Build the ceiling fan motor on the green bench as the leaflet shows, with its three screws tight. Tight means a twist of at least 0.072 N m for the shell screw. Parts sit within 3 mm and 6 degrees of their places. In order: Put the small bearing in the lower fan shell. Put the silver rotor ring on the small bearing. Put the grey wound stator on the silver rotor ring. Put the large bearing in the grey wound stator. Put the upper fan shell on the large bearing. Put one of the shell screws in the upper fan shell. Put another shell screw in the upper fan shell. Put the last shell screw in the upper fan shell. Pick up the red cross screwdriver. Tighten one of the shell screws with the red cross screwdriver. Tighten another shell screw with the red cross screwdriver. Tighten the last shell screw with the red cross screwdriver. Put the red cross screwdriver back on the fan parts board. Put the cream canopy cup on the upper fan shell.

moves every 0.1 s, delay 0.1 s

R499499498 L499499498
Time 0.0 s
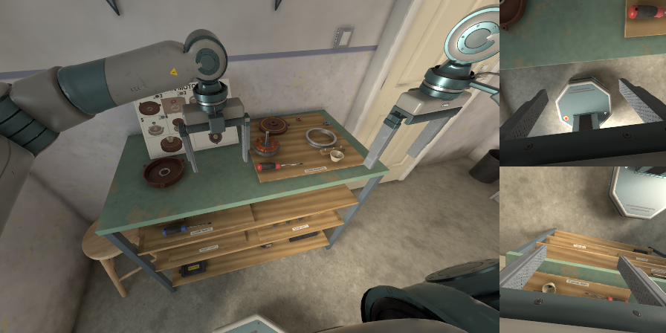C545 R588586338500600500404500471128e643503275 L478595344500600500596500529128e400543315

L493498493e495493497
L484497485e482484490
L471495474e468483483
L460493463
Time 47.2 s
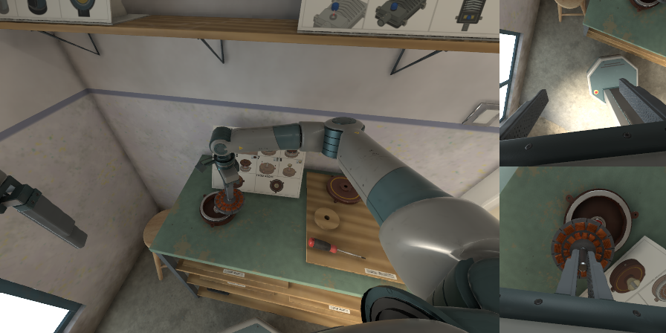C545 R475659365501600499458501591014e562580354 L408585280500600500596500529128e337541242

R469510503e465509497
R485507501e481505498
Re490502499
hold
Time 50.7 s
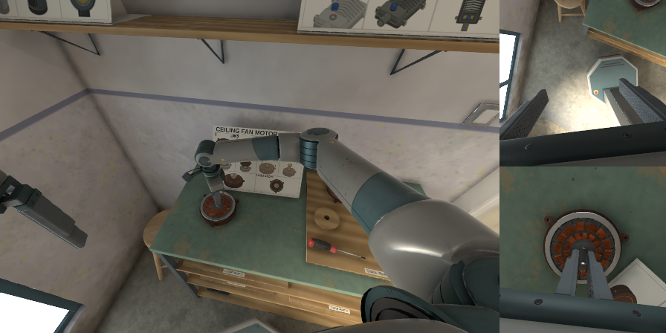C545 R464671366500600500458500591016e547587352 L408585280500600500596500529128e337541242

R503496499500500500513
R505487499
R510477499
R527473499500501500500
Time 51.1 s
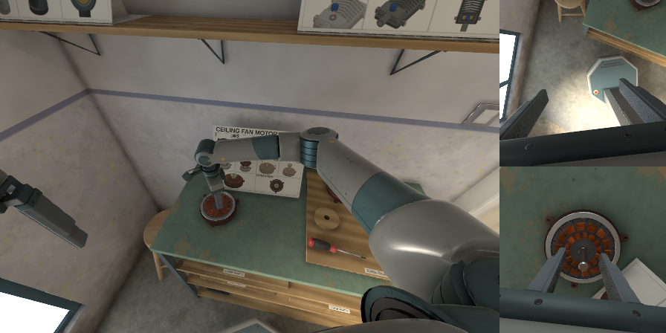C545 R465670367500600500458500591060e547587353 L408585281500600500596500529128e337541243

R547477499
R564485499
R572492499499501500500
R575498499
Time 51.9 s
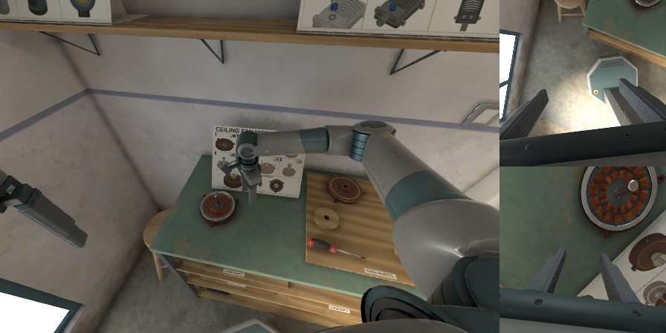C545 R500663366500600500460500592060e583581350 L408585281500600500596500529128e336541243

R575503499500502500500
R574502499
R574503498
R574503498499501499500
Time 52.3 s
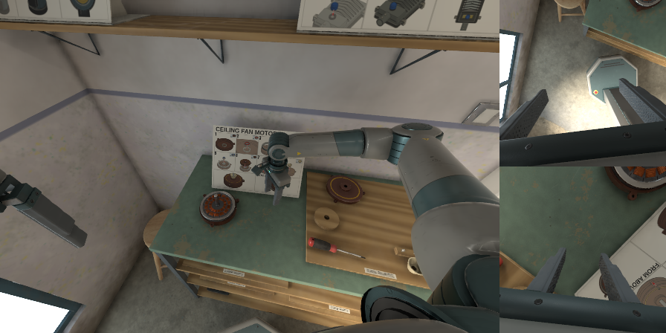C545 R524663366499600501461499592060e604578342 L408584281500600500596500529128e336541243

R574503499
R574502499
R574502499500501500500e546487462
R574503498e543486461
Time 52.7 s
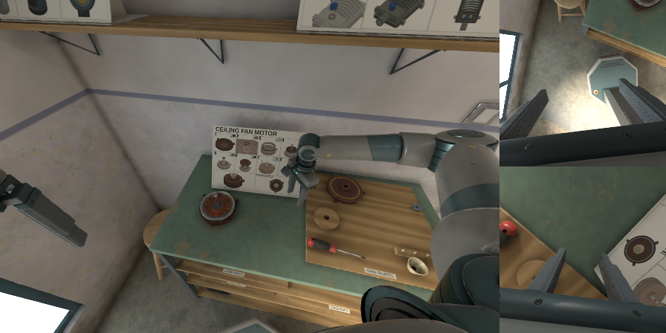C545 R548665366500600500462500592060e622575330 L408584281500600500596500529128e336541243

R574503498e538486462
R574503498500501499500e535487462
R573502499e532488462
R573502499500502499500e528489464
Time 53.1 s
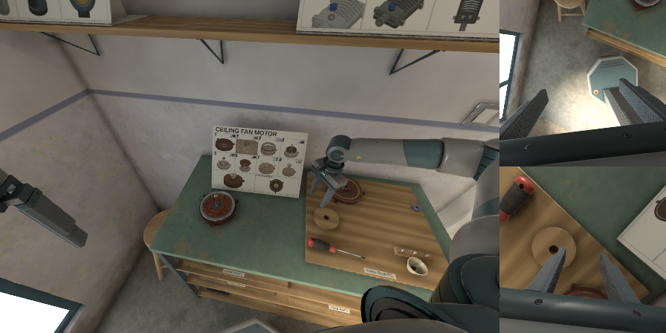C545 R572666366499600500463500593060e636570317 L408585281500600500596500529128e336541243

R573502499e526488464
R574503498e522489467
R574503499500501500500e519489470
R573502499
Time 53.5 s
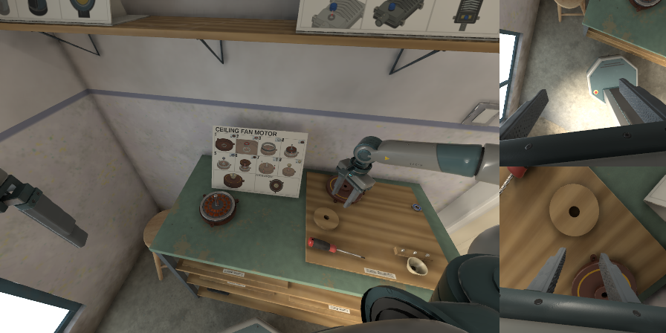C545 R596667365500600500464500593060e645566304 L408585281500600500596500529128e336541243

R573502499
R573502499501501500500
R574502498
R573502498500502499500
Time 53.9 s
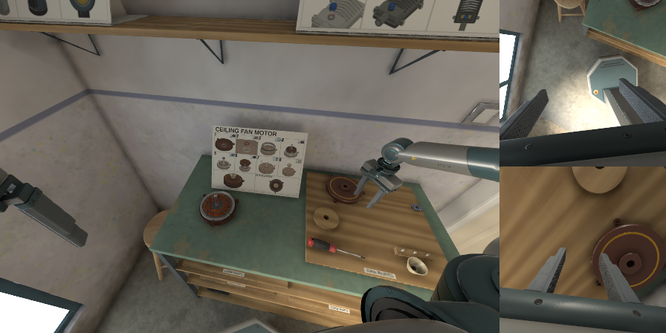C545 R620669365499600500465500594060e650563295 L408585281500600500596500529128e336541243

R573502499
R573502499
R573503499
R573503499501501499500
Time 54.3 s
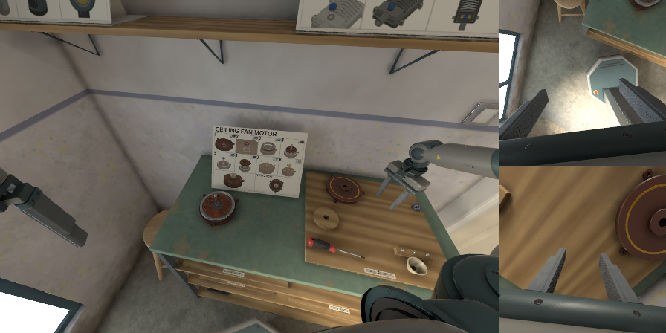C545 R644670365499600499466501594060e652562291 L408585281500600500596500529128e336541243

R573505498
R570508498
R565512498500501499500
R550516499
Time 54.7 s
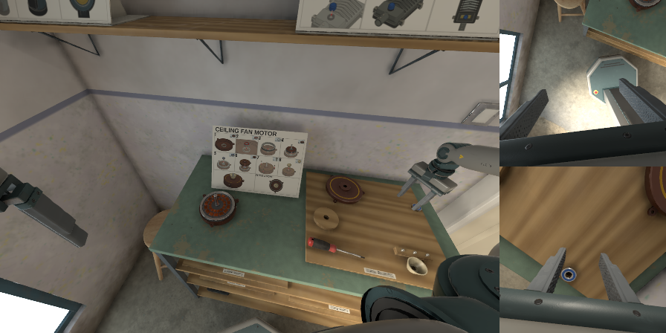C545 R668672365499600500467500594060e652563292 L408585281500600500596500529128e336541243

R534517499
R518513499501501499500
hold
hold
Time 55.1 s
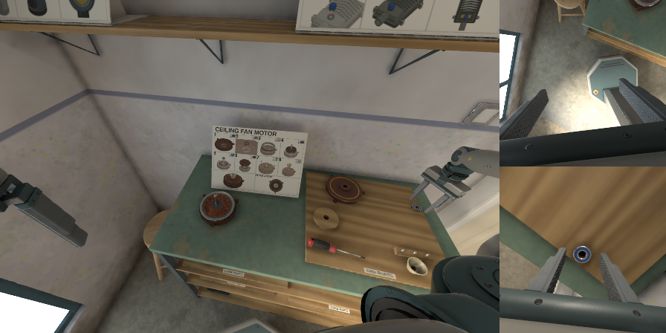C545 R682677365499600499468500595060e648569298 L408585281500600500596500529128e336541243

hold
hold
hold
hold
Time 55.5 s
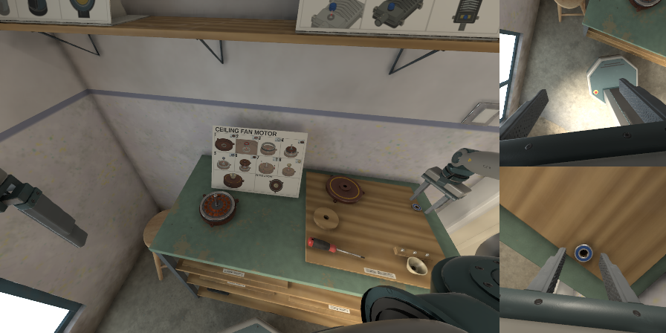C545 R683678365500600500469500595060e648569298 L408585281500600500596500529128e336541243

hold
R497498499
hold
R497498499
hold
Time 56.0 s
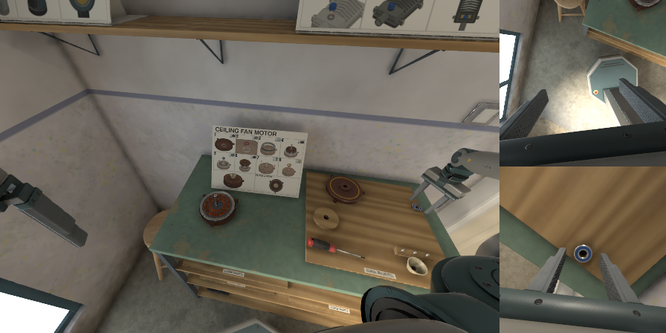C545 R682678365500600500469500595060e648569298 L408585281500600500596500529128e336541243

hold
R499499499
hold
R499500499
R499505498
R500510498e495506510
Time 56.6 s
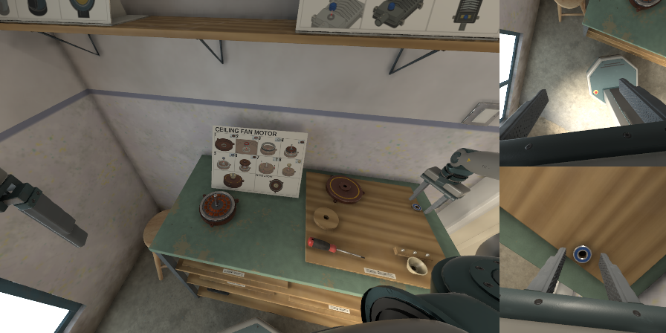C545 R682678365500600500469500595060e648569298 L408585281500600500596500529128e336541243

R500513498
R500511500
R499507499
hold
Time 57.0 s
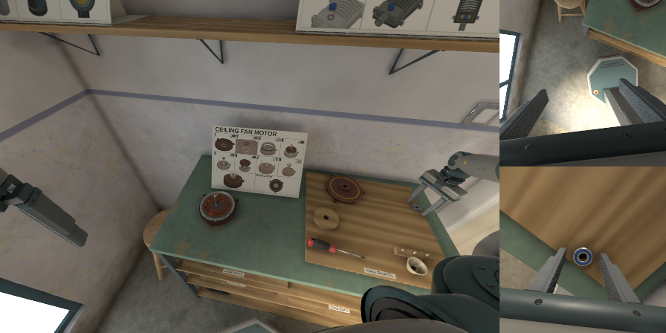C545 R682682365500600500469500595060e647571300 L408585281500600500596500529128e336541243

hold
hold
hold
R499499499500500500460
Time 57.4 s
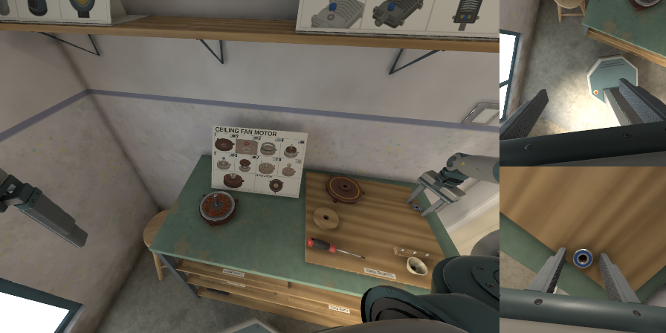C545 R682683365500600500469500595060e646572301 L408585281500600500596500529128e336541243

R499499499500500500460
R499499499500500500460
R500498499500500500490
R499498499500500500490
R496491499500499500490
R489481499
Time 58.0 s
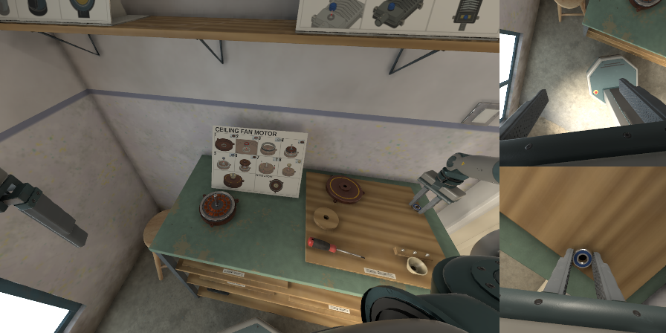C545 R682683365500600500469500595034e646572301 L408585281500600500596500529128e336541243

R474474499
R456473499
R440477499500499500500
R432481499
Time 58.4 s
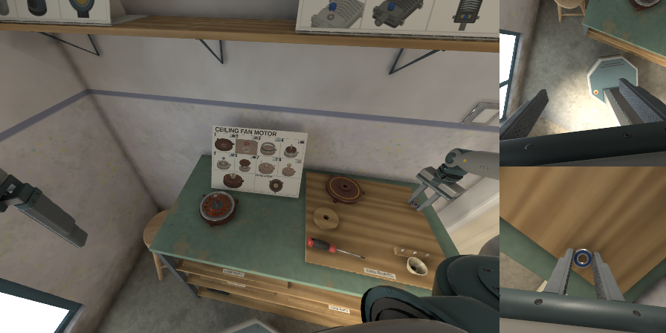C545 R675677365500600500468500595034e650566296 L408585281500600500596500529128e335541243

R428485499
R427488499500499501500
R426489498
R426490499500499501500
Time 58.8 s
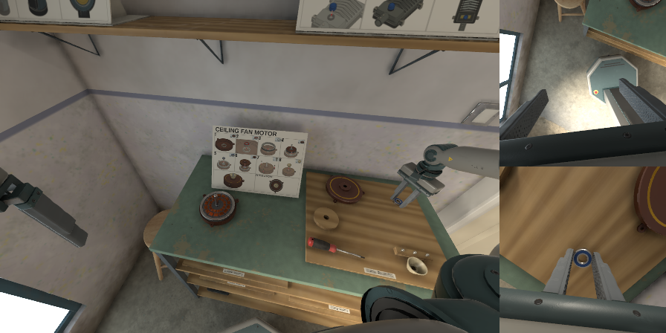C545 R653672365501600500467500594034e652562291 L408585281500600500596500529128e336541243

R426490499500499501500
R426490499
R426490499500499501500
R426490499
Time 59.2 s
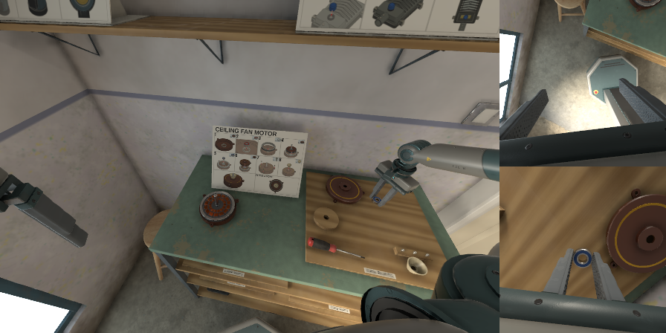C545 R629669365500600500466500594034e651562293 L408585281500600500596500529128e336541243

R426490499500499500500e486507527
R427490498500499500500e483506531
R427490499
R427490499500499501500
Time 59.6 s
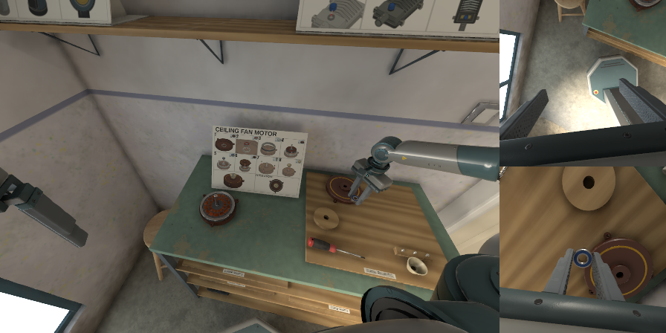C545 R605667366500600500465500594034e648565300 L408585281500600500596500529128e336541243

R427491499
R427491498500498501500
R427491498
R427490499
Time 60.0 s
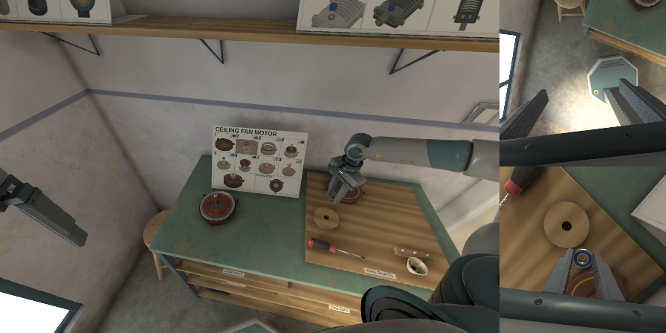C545 R581664366500600500464500593034e641567312 L408585281500600500596500529128e336541243

R426490499500499500500
R427490499e456507544
R427490499500499500500
R427491499
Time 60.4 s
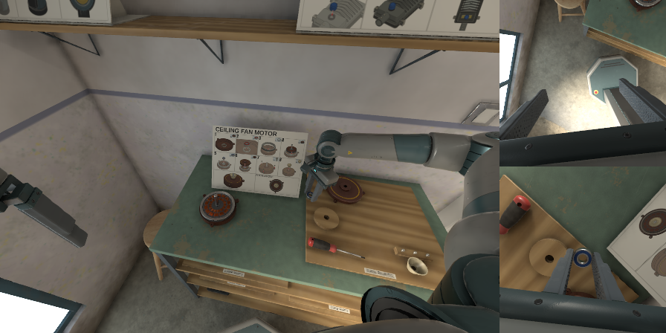C545 R557661366500600500463500593034e629571325 L408585281500600500596500529128e336541243

R427491498
R427491499500499501500
R427491499
R427491499500498501500
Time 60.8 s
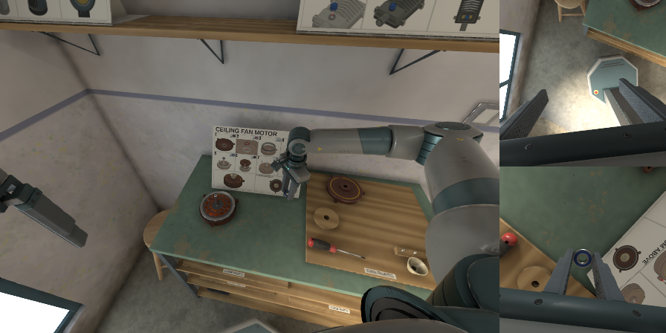C545 R534658366500600500462500593034e612574338 L408585281500600500596500529128e336541243

R427490498e436503530
R428490498
R428490499501499500500
R428491499
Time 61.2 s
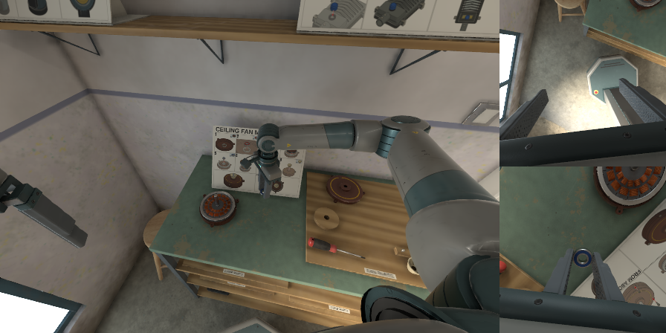C545 R507655366500600499461500592034e587575350 L408585281500600500596500529128e336541243

R427491499
R427492499
R429495499500499501500
R432499499
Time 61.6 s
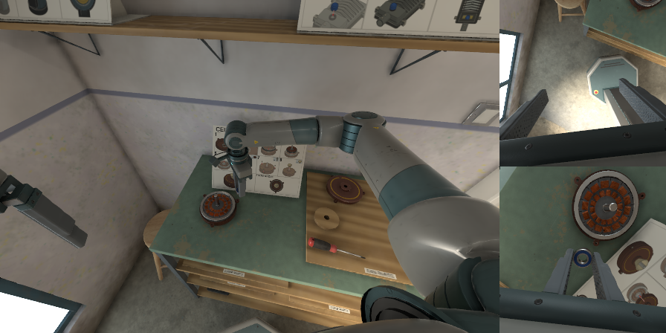C545 R486653366500600500460500592034e570576354 L408585281500600500596500529128e337541243

R444506499501499501500
R460511499501499501500
R478512499
R491507499
